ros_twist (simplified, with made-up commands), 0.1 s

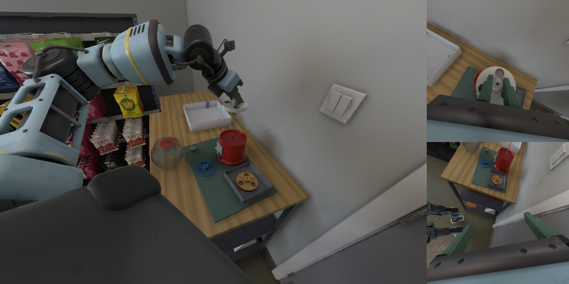R 309 -193 1215, 38 50 -78, 92 -11 38, 110. L 575 293 1168, 64 -17 -75, -26 -97 0, 22. Base. Head 39 40. Camera 157 54 1369, 60 48 -64, 63 -78 0

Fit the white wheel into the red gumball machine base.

right_twist: {linear: {x: 0.000, y: 0.000, z: 0.000}, angular: {x: 0.00, y: 0.00, z: 0.00}}
right_gripper: {position: 0.110}
left_twist: {linear: {x: 0.133, y: 0.056, z: -0.007}, angular: {x: 0.01, y: -0.05, z: 0.40}}
left_gripper: {position: 0.000}
cmd_vel: {linear: {x: 0.000, y: 0.000}, angular: {z: 0.00}}
head: {pan: 0.00, tilt: 0.00}
